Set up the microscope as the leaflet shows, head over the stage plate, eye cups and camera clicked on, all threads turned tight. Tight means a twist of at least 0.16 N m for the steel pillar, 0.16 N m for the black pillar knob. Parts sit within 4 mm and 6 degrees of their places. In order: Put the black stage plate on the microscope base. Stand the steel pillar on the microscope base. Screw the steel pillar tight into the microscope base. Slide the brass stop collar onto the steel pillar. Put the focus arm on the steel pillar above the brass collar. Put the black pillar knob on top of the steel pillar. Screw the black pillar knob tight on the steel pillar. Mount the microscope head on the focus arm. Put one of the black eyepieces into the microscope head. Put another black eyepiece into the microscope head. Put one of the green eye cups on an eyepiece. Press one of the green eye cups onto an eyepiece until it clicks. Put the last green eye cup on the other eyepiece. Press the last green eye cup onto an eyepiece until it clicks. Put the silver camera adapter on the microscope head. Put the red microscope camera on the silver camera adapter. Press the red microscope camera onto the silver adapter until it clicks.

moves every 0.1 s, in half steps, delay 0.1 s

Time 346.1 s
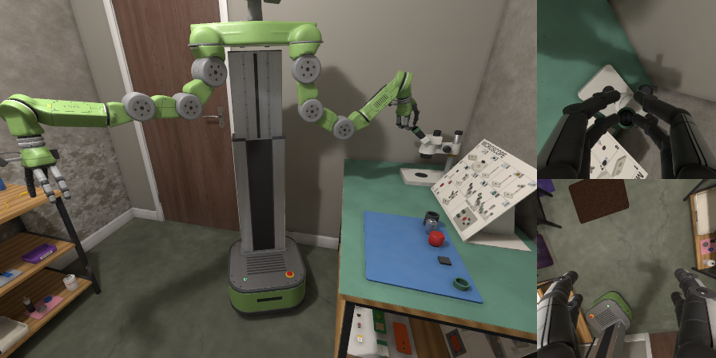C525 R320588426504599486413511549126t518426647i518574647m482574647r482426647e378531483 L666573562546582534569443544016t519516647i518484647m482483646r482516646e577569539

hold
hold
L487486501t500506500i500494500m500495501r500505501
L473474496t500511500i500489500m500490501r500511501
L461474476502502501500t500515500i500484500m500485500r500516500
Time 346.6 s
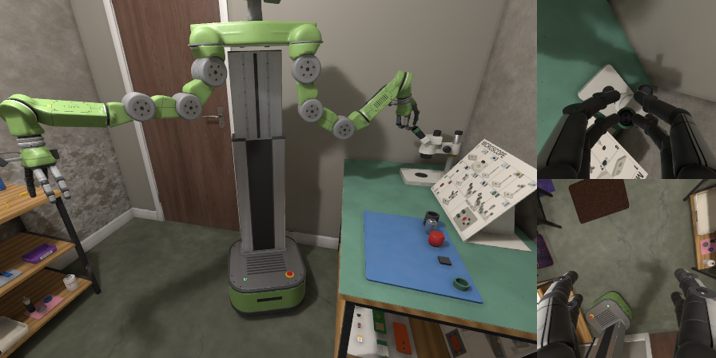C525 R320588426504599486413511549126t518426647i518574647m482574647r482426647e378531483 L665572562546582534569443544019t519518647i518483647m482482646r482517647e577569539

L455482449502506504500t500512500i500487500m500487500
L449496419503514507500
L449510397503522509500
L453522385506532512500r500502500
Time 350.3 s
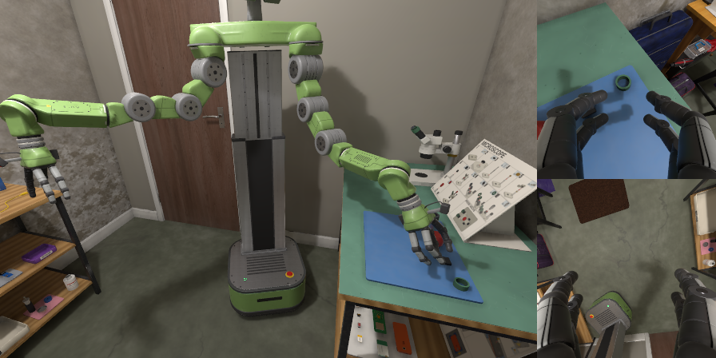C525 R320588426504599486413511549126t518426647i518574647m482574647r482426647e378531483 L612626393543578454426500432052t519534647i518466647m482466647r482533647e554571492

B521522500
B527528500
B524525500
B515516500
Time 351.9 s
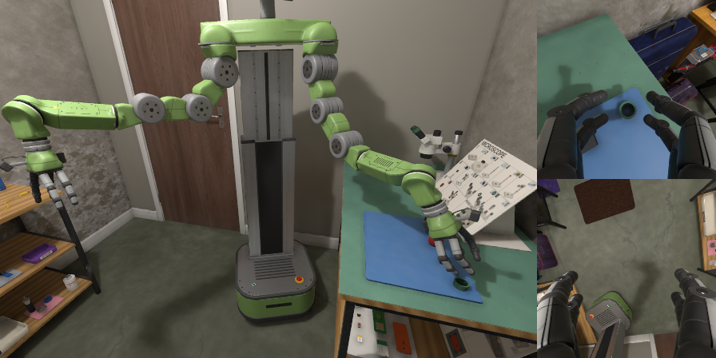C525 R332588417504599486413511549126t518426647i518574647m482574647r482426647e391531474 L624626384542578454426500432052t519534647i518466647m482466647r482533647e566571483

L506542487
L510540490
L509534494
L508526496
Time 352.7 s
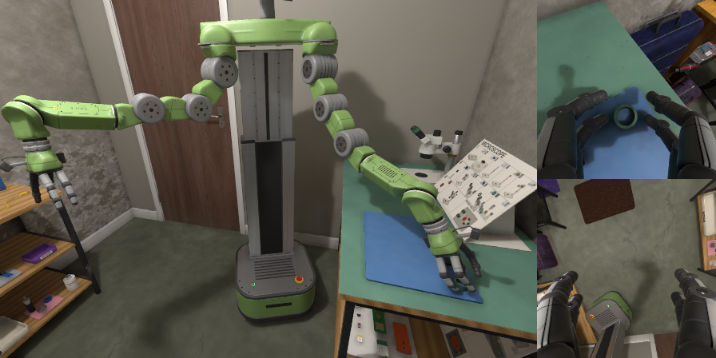C525 R332588417504599486413511549126t518426647i518574647m482574647r482426647e390531474 L626638380543578454426500432052t519534647i518466647m482466647r482533647e569568477

hold
hold
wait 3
L502496501
hold
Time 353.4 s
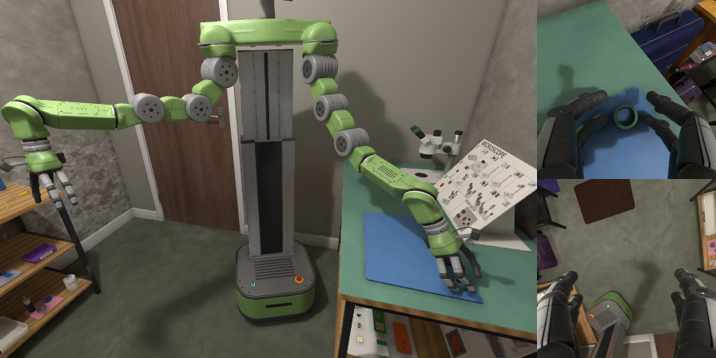C525 R332588417504599486413511549126t518426647i518574647m482574647r482426647e390531474 L626638380543578453426500432052t519534647i518466647m482466647r482533647e569568477

hold
hold
L497482508
L494464513
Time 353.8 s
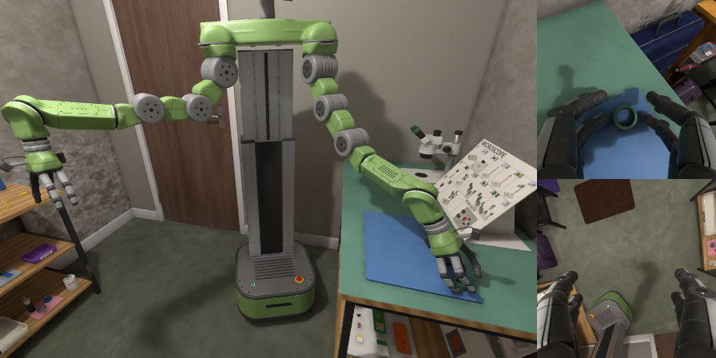C525 R332588417504599486413511549126t518426647i518574647m482574647r482426647e390531474 L626638380543578454426500432052t519534647i518466647m482466647r482533647e569567477

L489448516
L488442518
L490454515
L494472508500500500500
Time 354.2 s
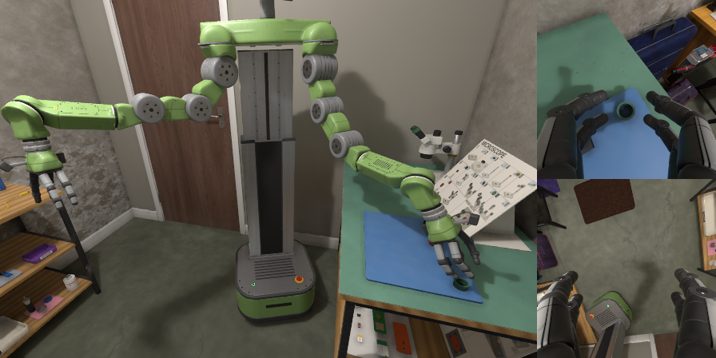C525 R332588417504599486413511549126t518426647i518574647m482574647r482426647e390531474 L624627383543577453426500433052t519534647i518466647m482466647r482533647e566571482

L499488504
hold
hold
hold
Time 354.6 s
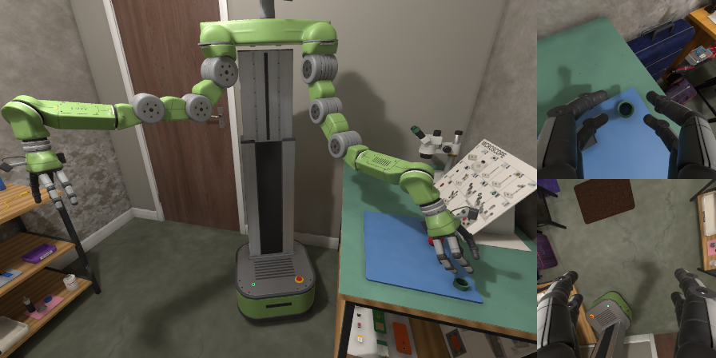C525 R332588417504599486413511549126t518426647i518574647m482574647r482426647e391531474 L623625383543577453426500433052t519534647i518466647m482466647r482533647e565572483

L508520496
L514542490
L515552489
L514546490
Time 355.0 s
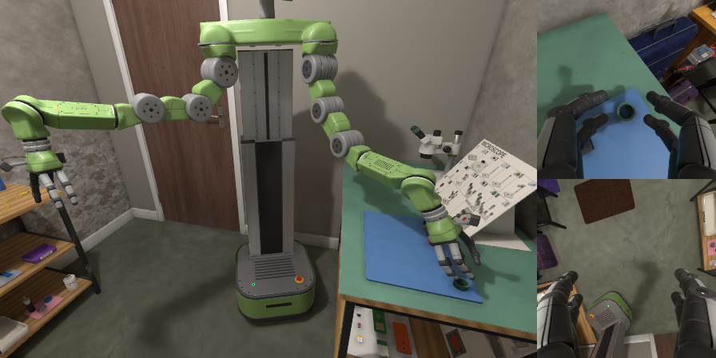C525 R332588417504599486413511549126t518426647i518574647m482574647r482426647e390531474 L624629382543578453426500432052t519534647i518466647m482466647r482533647e567571481

L510538492
L508528496
L504518498
L503510499
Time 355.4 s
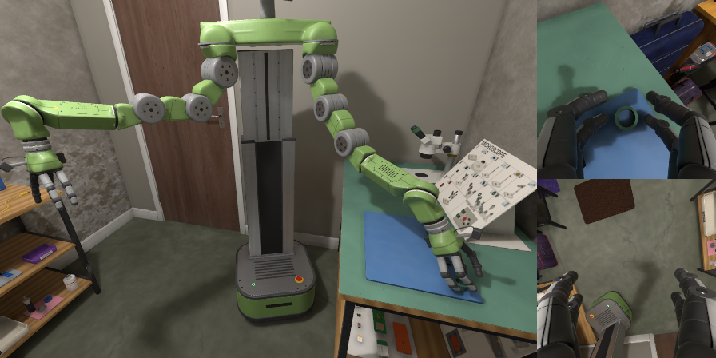C525 R332588417504599486413511549126t518426647i518574647m482574647r482426647e390531474 L627637380543578453426500432052t519534647i518466647m482466647r482533647e569567477

hold
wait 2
Lt500497500i500503500m500503500r500497500
Lt500491500i500509500m500509500r500492500
Lt500487500i500513500m500512500r500488500
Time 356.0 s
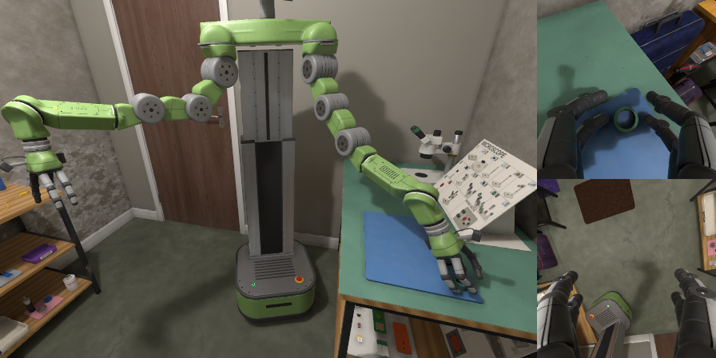C525 R332588417504599486413511549126t518426647i518574647m482574647r482426647e390531474 L627639379543578453426500433052t519534647i518466647m482466647r482533647e570567476

Lt500494500i500505500m500505500r500495500
Lt500490497i500515496m500515496r500485496
Lt500479491i500530487m500531487r500470487
Lt500472486i500539478m500541478r500459478
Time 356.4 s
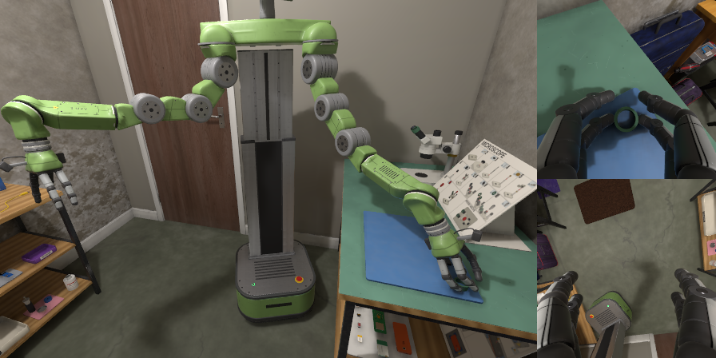C525 R332588417504599486413511549126t518426647i518574647m482574647r482426647e390531474 L627639379543577453426500433031t519523647i518476647m482476647r482524647e570567476

Lt500483491i500524486m500537481r500463481
Lt500512506i500484508m500503501r500498501
L502496504t500513506i500482509r500497502
L501480506m500504500
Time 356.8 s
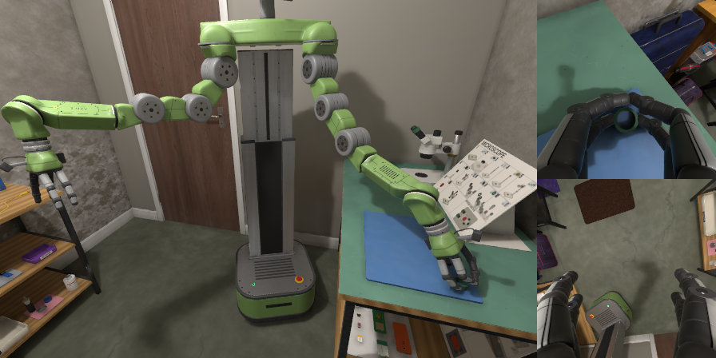C525 R332588417504599486413511549126t518426647i518574647m482574647r482426647e390531474 L627639379543577453426500433000t519508641i518497639m482478646r482522646e570567476

L502460511i500492502m500506499
L506442533499498502500r500494498
L511434561499494504500m500507498r500493498
L517434589498488506500t500499500i500501500m500508498r500492497
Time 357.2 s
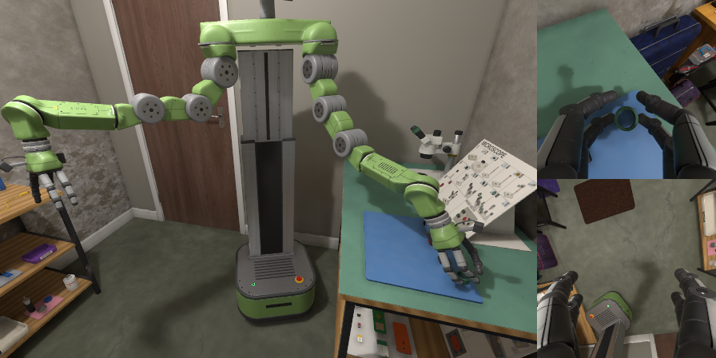C525 R332588417504599486413511549126t518426647i518574647m482574647r482426647e390531474 L627632382543577453426500432024t519520647i518480647m482477648r482523648e568570481

L520434606499482509500i500501500
R503498502 L521440614498474513500m500509497r500491497
L522442617497468515500m500510497
L522446620496460517500r500490497
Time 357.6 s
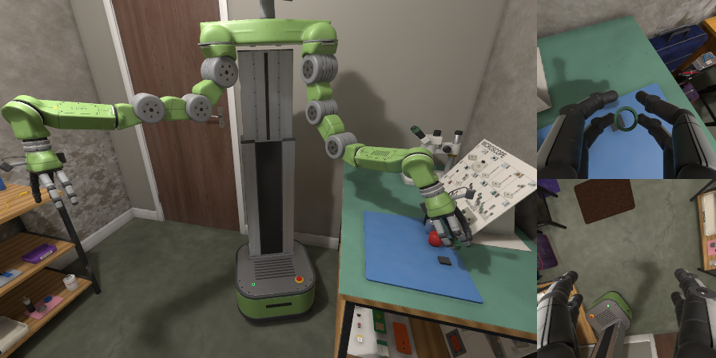C525 R332588417504599486413511549126t518426647i518574647m482574647r482426647e390531474 L630618402543579457435494424023t519519647i518481647m482477648r482523647e565576496

L524448621495454518500m500511497
L524452621495450518500r500489496
L526454622495446518500m500512496r500488496
L524456623495440518500m500513496
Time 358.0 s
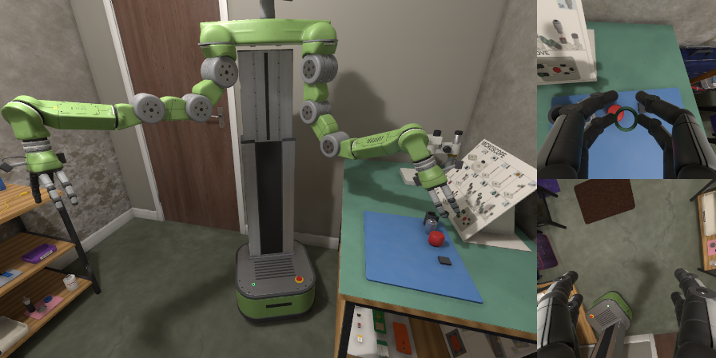C525 R332588417504599486413511549126t518426647i518574647m482574647r482426647e391531474 L635607427545583466462484409023t519519647i518481647m482477648r482523647e562578507

L524456623493436517500r500487496
L524458623493432514500m500514495
L524460623492430512500r500486496
L526460625492428509500m500515495
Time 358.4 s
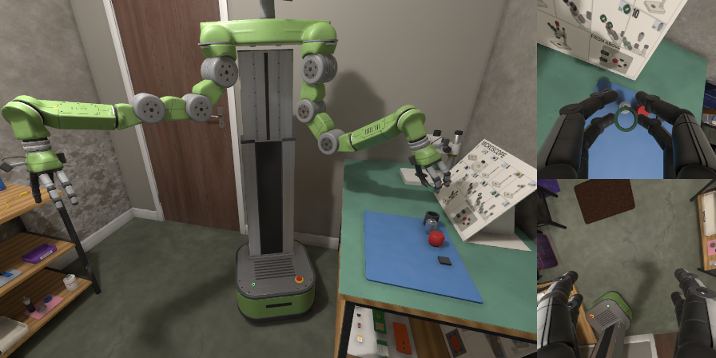C525 R332588417504599486413511549126t518426647i518574647m482574647r482426647e391531474 L639598452547586481505476403023t519519647i518481647m482477647r482522647e561577513

L526462625490426508500r500485496
L526462625491426503500m500516495
L526464625490426500500r500484495
L528464626491426496500m500517494
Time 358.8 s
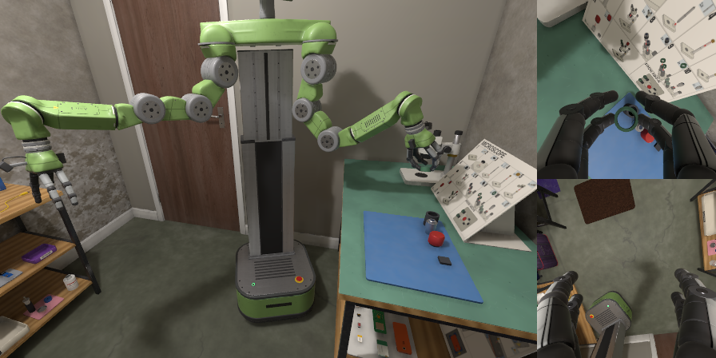C525 R332588417504599486413511549126t518426647i518574647m482574647r482426647e391531474 L644590477548588498552469420023t519519647i518481647m482478647r482522647e561575517

L529466627490428493500r500483495
L527468627491430492500m500518494r500483494
L528468629491432489500r500482494
L528468629491436484500m500519494
